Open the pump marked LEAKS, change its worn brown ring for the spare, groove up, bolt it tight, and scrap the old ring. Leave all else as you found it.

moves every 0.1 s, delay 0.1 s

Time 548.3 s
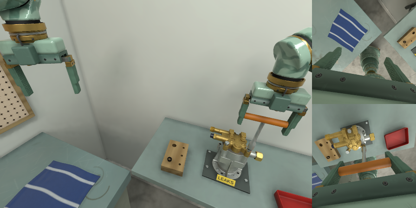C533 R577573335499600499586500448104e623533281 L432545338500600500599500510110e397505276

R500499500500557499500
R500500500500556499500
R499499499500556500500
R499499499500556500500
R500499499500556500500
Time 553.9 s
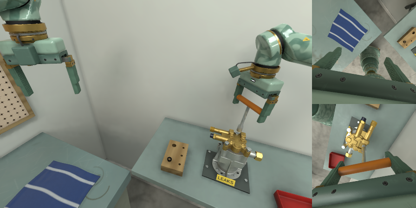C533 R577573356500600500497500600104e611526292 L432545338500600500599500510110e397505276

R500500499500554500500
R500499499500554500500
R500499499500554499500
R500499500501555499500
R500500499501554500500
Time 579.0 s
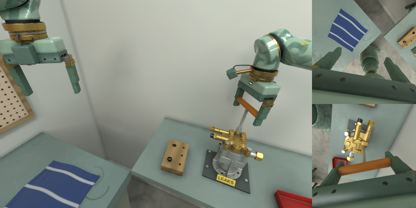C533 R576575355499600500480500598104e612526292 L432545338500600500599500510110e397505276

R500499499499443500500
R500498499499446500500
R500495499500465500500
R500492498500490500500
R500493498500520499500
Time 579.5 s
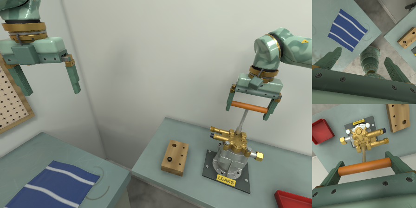C533 R576574355499600500410499543104e611523291 L432545338500600500599500510110e397505276

R500496499500543499500
R500499500500554500500
R500500500500556500500
R500499500500556500500
R500498500500556500500
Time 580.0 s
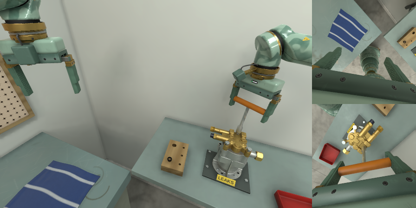C533 R576573355499600499469500595104e611525292 L432545338500600500599500510110e397505276

R500499499500556500500
R501499499501556499500
R501499499500556499500
R500499499500557500500
R499499499500556500500
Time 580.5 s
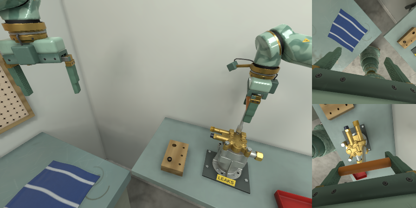C533 R576573355499600499565501576104e612527292 L432545338500600500599500510110e397505276

R500500499500557500500
R500499499500557500500
R500499499500557499500
R500499499500556499500
R500499499500556500500
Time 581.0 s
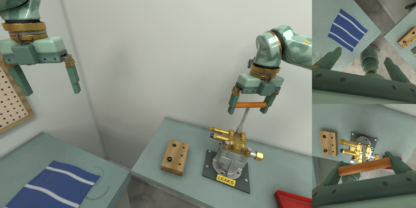C533 R576573355499600500599501484104e612530293 L432545338500600500599500510110e397505276

R500499499500556500500
R499499499500556500500
R499499500500556499500
R500499500500557499500
R500499499500557500500
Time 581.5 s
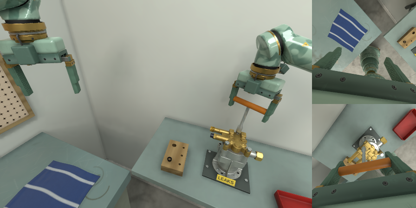C533 R576573355499600500548500412104e612533293 L432545338500600500599500510110e397505276

R500499499500557500500
R500499499500556500500
R499499500500556500500
R499499500500556500500
R499499500500553500500
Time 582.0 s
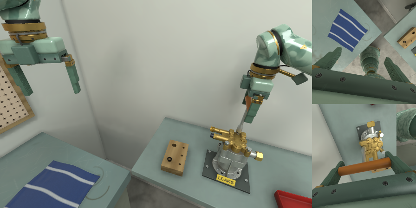C533 R576573355499600500450499414104e612537294 L432545338500600500599500510110e397505276

R500501499500534500500e500502500
R500503499500513500500
R500503499
R500504499500500500500
hold
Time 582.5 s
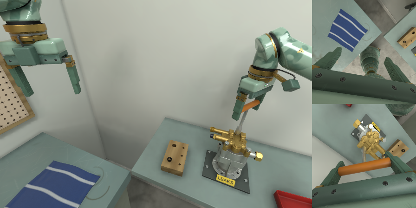C533 R576575355499600500414499449104e612539295 L432546338500600500599500510110e397505276

hold
hold
R500499499500478500500
R500499499500455500500
R500499499500445500500
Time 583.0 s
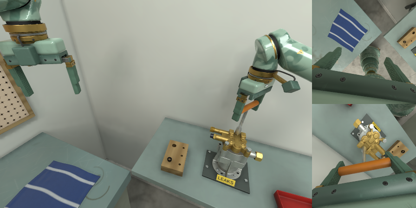C533 R576576355499600500420499440104e612539294 L432546338500600500599500510110e397505276

R501499499500445499500
R501499499500444499500
R501499499500444499500
R501499499500443500500
R501499499500444500500
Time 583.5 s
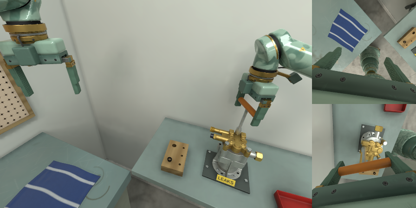C533 R576576355499600500518500402104e613535293 L432546338500600500599500510110e397505276

R501499499500444499500
R501499499500443499500
R501499499500443499500
R501499499500444499500
R501499499500443499500
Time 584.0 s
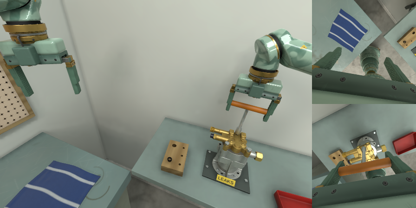C533 R576576355499600500593501464104e613531293 L432546338500600500599500510110e397505276

R501499499500444499500
R501499499500445499500
R501499499500443499500
R501499500500443499500
R501499500499443499500
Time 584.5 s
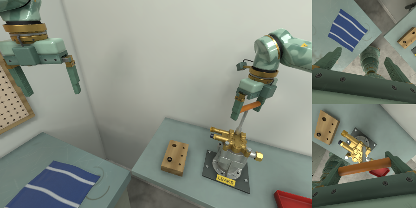C533 R576575355499600500579501561104e612528292 L432546338500600500599500510110e397505276

R501499499500444499500
R501499499500444500500
R501499499500444500500
R500499499500444500500
R500499499500444500500
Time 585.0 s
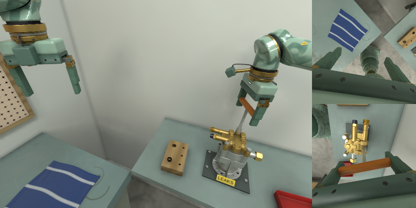C533 R576575355499600500490500599104e612526292 L432546338500600500599500510110e397505276

R500498499500448500500
R500494499500467500500
R500490499
R500491499499498499500
hold
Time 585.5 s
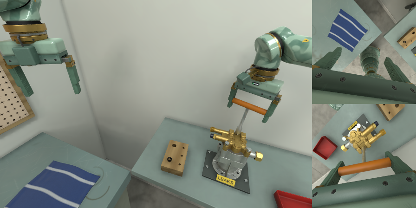C533 R576573355499600500435499576104e611523291 L432546338500600500599500510110e397505276

R499499500500500500500
R500500500
hold
hold
hold
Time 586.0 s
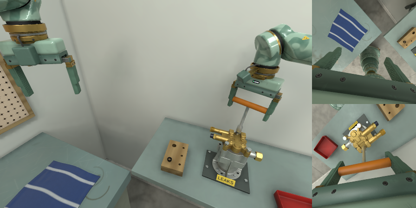C533 R576573355499600500435500576104e611523291 L432546338500600500599500510110e397505276

R495497500500510500500
R490495502500522500500
R485493504500536500500
R481493505501547499500
R478493505501552499500
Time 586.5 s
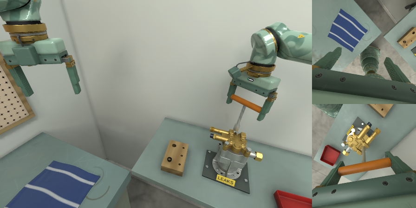C533 R572571357499600499469500595104e607523295 L432546338500600500599500510110e397505276

R478494505500553500500
R478496506500554500500
R478499506500553500500
R478501506501552499500
R478501505501553499500
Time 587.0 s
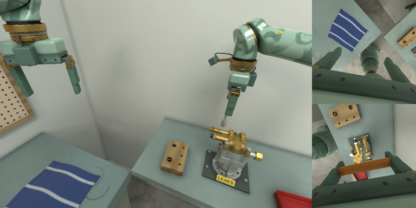C533 R560570360500600499560501580104e600524301 L432546338500600500599500510110e397505276

R477501505501554500500
R477501506500553500500
R478506506500553500500
R478512505501554500500
R478520505501554500500
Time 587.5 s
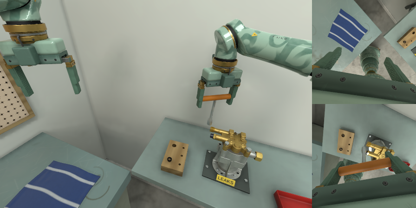C533 R549571363500600499600500506104e592527305 L432546338500600500599500510110e397505276

R478526506500554500500
R478528506500553500500
R478528506501553499500
R478528505501553499500
R478528505500553500500
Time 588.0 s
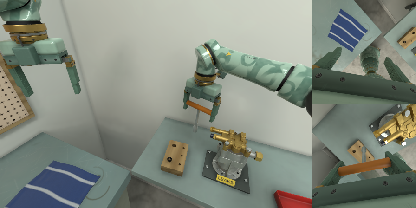C533 R537586366500600499554499416104e582540311 L432546338500600500599500510110e397505276

R477528506500554500500
R477528506501554500500
R477528506501554500500
R479527505501551500500e477526502
R483522504501542500500
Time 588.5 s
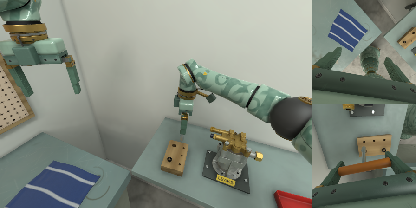C533 R525602369499600499461498408104e570552314 L432546338500600500599500510110e397505276

R488515503501530500500
R493506501500516500500
hold
R500499499
hold
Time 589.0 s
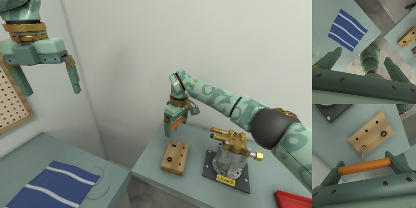C533 R520607370499600499430499429104e566556314 L432545338500600500599500510110e397505276

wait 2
R500500500
R500503500
R499505499
R499505499
R499504499
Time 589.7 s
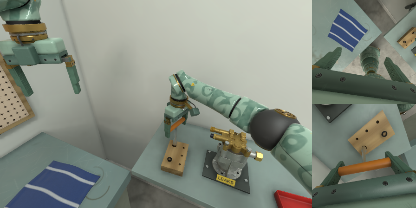C533 R520609371499600499430499428104e565556314 L432545338500600500599500510110e397505276

R500504499
R500505500
R500505500
R500505499
R500505499
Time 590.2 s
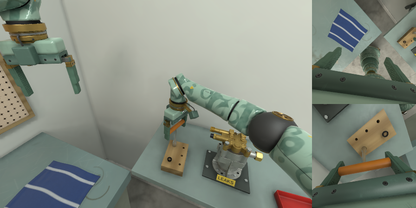C533 R520612371499600499430499428104e565558314 L432545338500600500599500510110e397505276

R500505499
R500504499
R500504500
hold
R500500499
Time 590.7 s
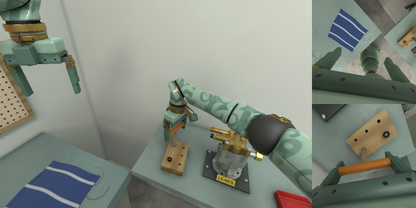C533 R520615370500600499430499428104e564560313 L432545338500600500599500510110e397505276

hold
hold
R500499500500501500510
hold
hold
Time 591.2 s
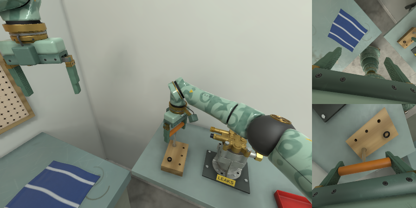C533 R520615371499600499430499429110e564560313 L432545338500600500599500510110e397505276

R500500499
hold
hold
hold
hold
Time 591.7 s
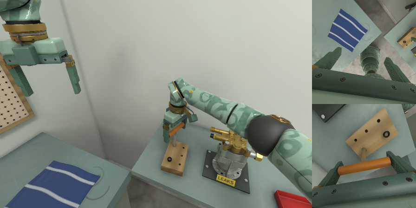C533 R520615370500600499430499429110e564560313 L432545338500600500599500510110e397505276

hold
hold
R500493499
R500486499
R501476500
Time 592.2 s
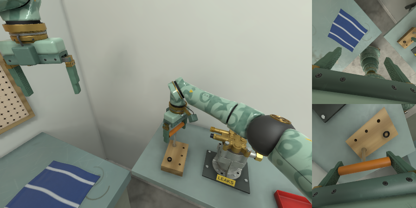C533 R520614370499600499430499429110e565559313 L432545338500600500599500510110e397505276

R502470499
R510475495500498500500
R520484491500496500500
R533485486500493500500
R542481481500492500500
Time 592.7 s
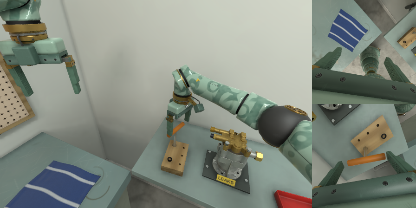C533 R526602368499600499432499426110e576553313 L432545338500600500599500510110e397505276

R547479478500491500500
R548479478499491500500
R549482478499490500500
R550487477499490500500
R552491477499490500500
